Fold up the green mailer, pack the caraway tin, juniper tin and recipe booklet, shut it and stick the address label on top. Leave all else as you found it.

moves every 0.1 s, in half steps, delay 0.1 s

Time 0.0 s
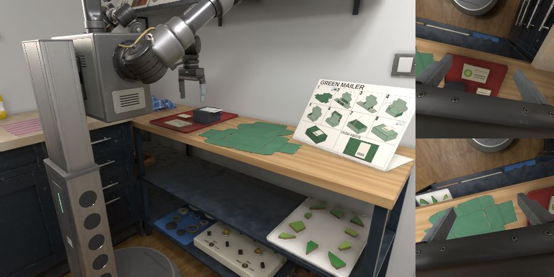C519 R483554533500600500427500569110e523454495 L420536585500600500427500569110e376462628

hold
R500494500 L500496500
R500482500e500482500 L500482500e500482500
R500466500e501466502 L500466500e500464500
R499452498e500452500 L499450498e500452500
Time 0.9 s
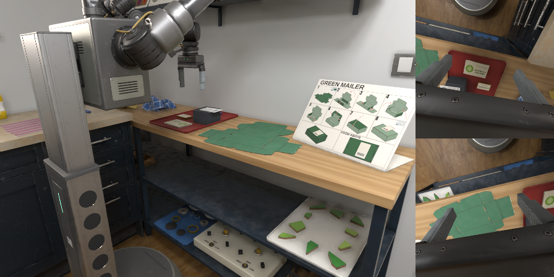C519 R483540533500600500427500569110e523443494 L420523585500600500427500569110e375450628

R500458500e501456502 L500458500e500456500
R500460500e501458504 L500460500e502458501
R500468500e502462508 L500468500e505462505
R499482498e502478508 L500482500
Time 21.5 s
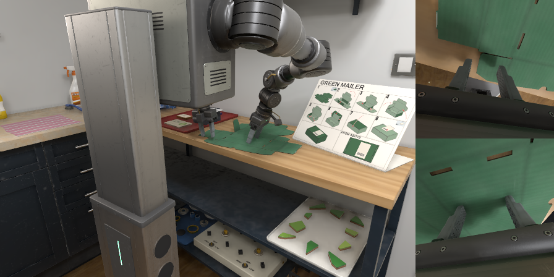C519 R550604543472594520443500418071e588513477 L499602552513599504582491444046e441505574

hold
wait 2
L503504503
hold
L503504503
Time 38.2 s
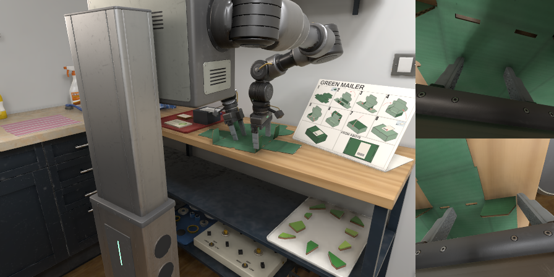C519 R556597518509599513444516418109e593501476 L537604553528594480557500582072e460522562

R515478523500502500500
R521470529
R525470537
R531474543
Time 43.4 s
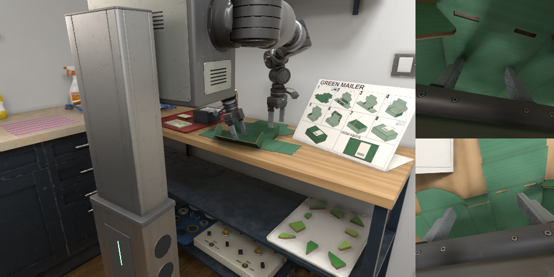C519 R577588547499600499441498420109e573496491 L538604553529594480558500582073e460522562

R505506505502500499500
hold
hold
hold
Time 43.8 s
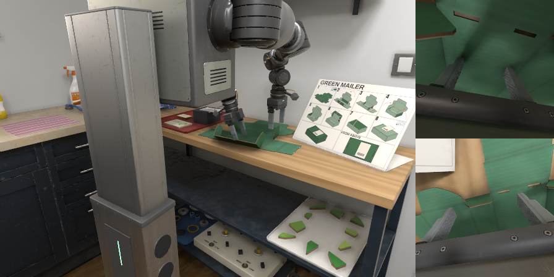C519 R577589548500600500441499420109e572498491 L538604553529594480558500582073e460522562

hold
hold
R501500502
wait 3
R502520499 L498520499
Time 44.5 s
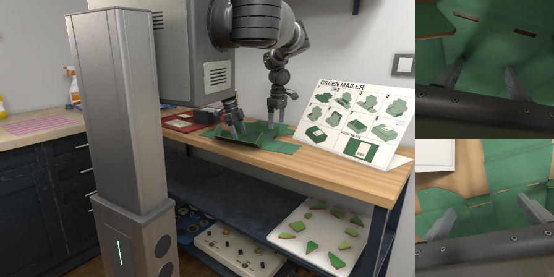C519 R577588548500600500441500420109e572497491 L538604553529594480558500582073e460522562

R504540499496500501500 L498522499
R503554497493500504500
R500552500493500506500
R493538491495500504500
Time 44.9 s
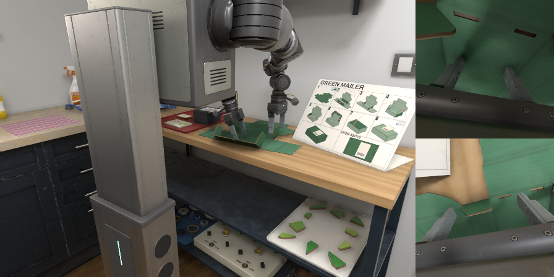C519 R578595547498600497441496420109e567502493 L538604553529594480558500582073e460522562

R488514487
R487488485
R489472484499500502500
R483466478493500506500
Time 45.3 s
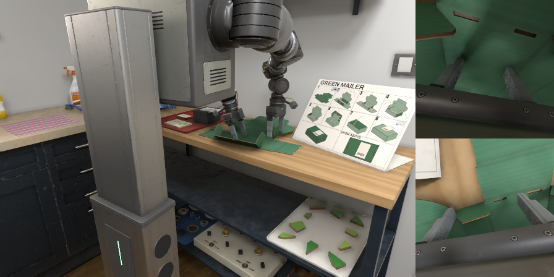C519 R575597545497600496441495420110e568505492 L538604553529594480558500582073e460522562

R478468473490500507500
R472470466488500510500e526466490
R470476459486500510500e525464493
R467484451484500511500e522466490
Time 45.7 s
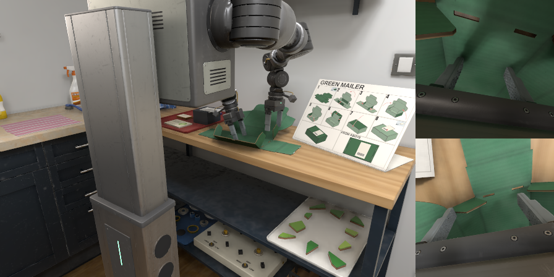C519 R572589540494599492441490420110e575499490 L537604553529594480558500581073e460522562

R465496450486500510500e523480491
R468506453488498510500
R471516458488500508500 L500522500
R478524467
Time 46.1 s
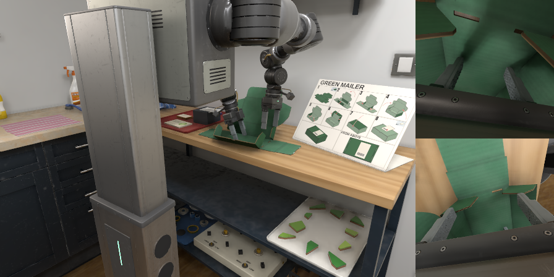C519 R566586532490599487441484421109e581492487 L537604553529594480558500581073e460521562

R482528472493500504500
R482526472
R482524472497498503500
R488522480500500500500
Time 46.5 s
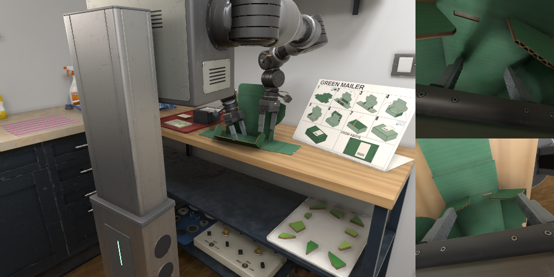C519 R562588526490599486441483421109e584494484 L537604553529594480558500581073e460521562

R495522489505500496500
R496526493510500493500
R498526494512498490500
R505520505510498493500
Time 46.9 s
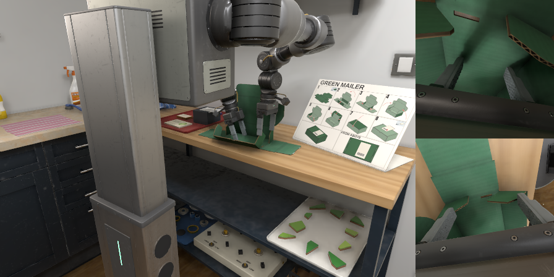C519 R560590525496600495440493420110e588494481 L537604553529594480558500581073e460521562

R518514520507500494492
R522512527
R519516524501502498482
R516518518
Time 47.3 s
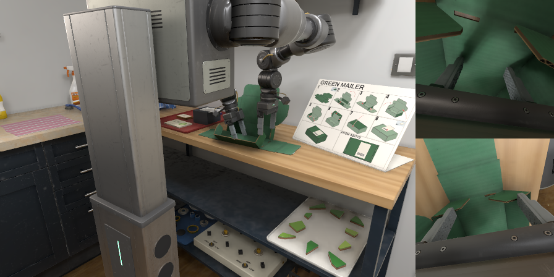C519 R562588527498600497441497420102e589494480 L537604553529594480558500582073e460521562

R515520515502500499487
R512522513
R509522510501500498488
R509526508501500498500
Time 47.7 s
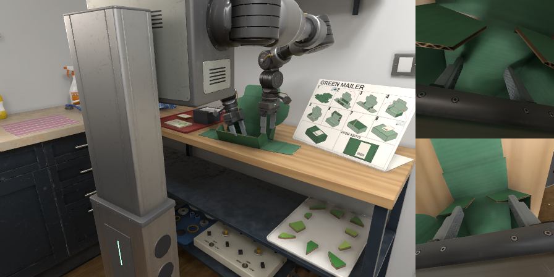C519 R564589530498600498441497420074e588494481 L537604553529594480558500582073e460522562

R505526505501500498489
R505530503
R502530501
R502530501500500500500
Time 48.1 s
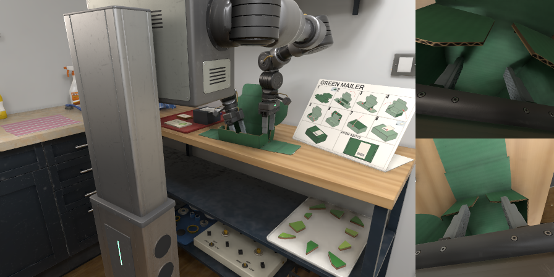C519 R565590530499600499440499420056e587495482 L537604553529594480558500582073e460522562

R502532501
R502532501500500500500
hold
hold
R502532499498502501492
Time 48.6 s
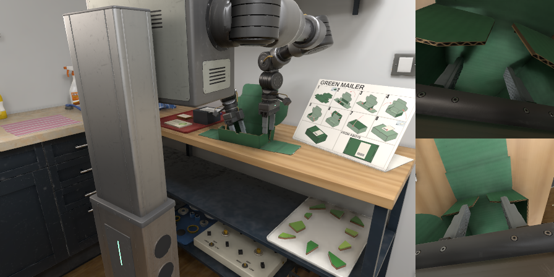C519 R565590530500600500440500420056e587495482 L537604553529594480558500582073e460522562

R502532499498502501485
R500532500497502503500
R500528500497500503492
hold
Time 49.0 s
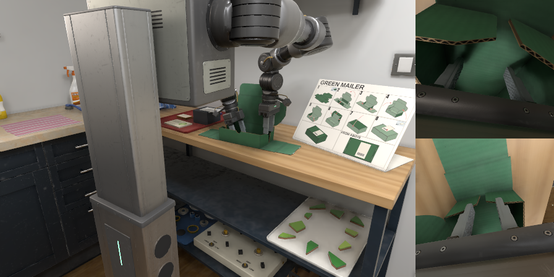C519 R565591530499600499440498420033e587495482 L537604553529594480558500582073e460522562

hold
hold
L498496499501500502500
L497466497501504502497
R499522498498502501500 L493426498506514500500
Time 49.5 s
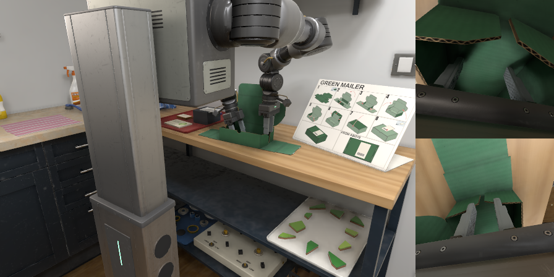C519 R565591531498600498440498420032e587496482 L537604552528594480558500581073e460521562

L487404499516528498493
L475424501530552496500
R499522498499500502500 L468456505542572494494
L465478508549582496500
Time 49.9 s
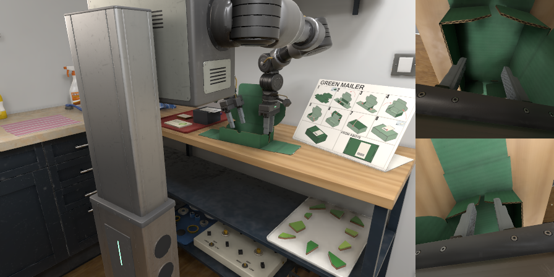C519 R565591531499600498440497420032e587496482 L533588552526596487576488563058e457512567

L465482510550584500493
L465482510549584505500
L466484512548584509494e508454506
L468494519548584513500
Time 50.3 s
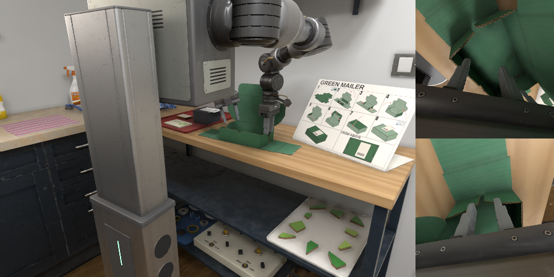C519 R565591530498600497440497420032e587496482 L526583553524597506597476505045e455504570

L470508527547582518496
L481534537541574520500
L491560540534562517500
L503582539520536513500
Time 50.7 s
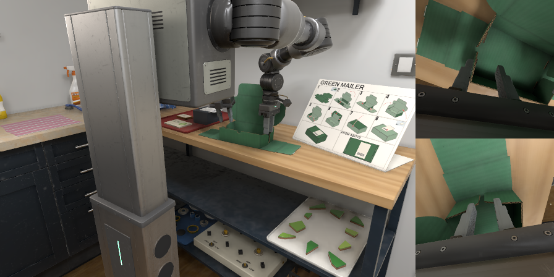C519 R565591530498600498440497420032e587496482 L521586558521595524586494449040e457499570

L513588532
L517578524
L516560518499500498460
L510532512
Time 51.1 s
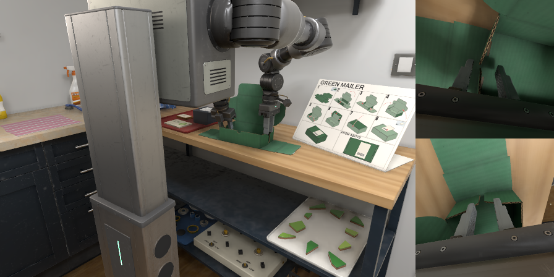C519 R565591530498600497440497420032e587496482 L523602564520594527580501440040e459508567

L504514505
L501504504
hold
hold
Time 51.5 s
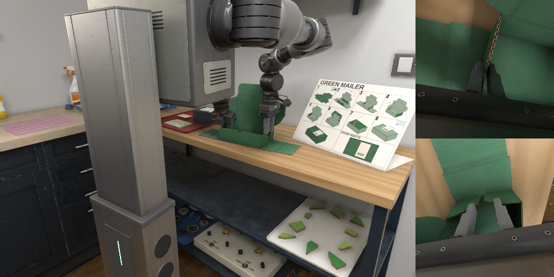C519 R565591530498600498440497420032e587496482 L523604565521594527580500439003e459510567

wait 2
R500502500
R501484496500500500494
R510474483e521472488
R524470466504494499492e541470470
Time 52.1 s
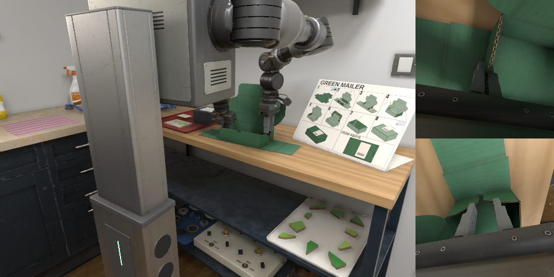C519 R565590530498600497440497420026e587495482 L523604565521594527580500440003e458510567

R539478468517464495500e559472450
R551486481533430493497e574474425 L501504498
R557488490542410486500 L507502494
R558488492543406477496 L516502489
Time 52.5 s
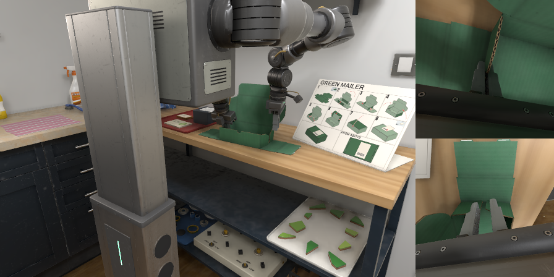C519 R571586525500600508459508409019e598489472 L523604565521594527580500440003e458510567

R556488492543410469500 L521502486
R557488490543410463496 L520502484
R557486490544414456500 L511502488498500499500
R560490485543420454495e550518384 L505502496495500495500e491498505
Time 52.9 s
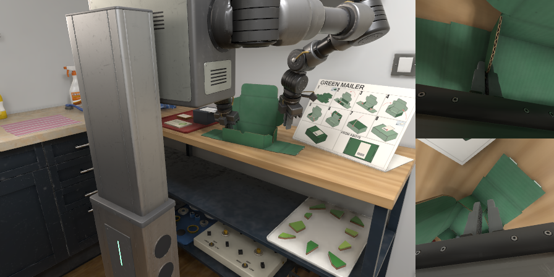C519 R583583524504592539524537410011e611487454 L527604563521594527580500440003e462511565

R572512469540436466500 L500502500491500490500e476500511
R583534456535458486495e536570350 L500502500490500488500
R579560450528478502500e521582369 L498502501491500490500
R563574459520490511500 L500502500493500491500
